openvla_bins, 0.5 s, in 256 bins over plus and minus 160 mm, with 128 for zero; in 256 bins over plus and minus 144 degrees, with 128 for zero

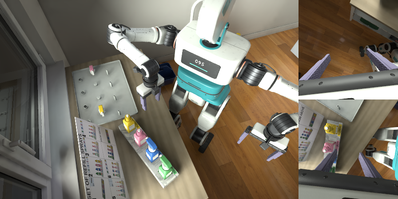R 10 17 1038, 2 56 83, 76 -55 35, 76. L 486 229 936, 2 56 83, -80 -49 35, 128. Base. Camera 1168, -2 -56 -83

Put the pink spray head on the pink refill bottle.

129 129 128 128 128 128 152 128 127 128 128 128 128 255 128 128 126
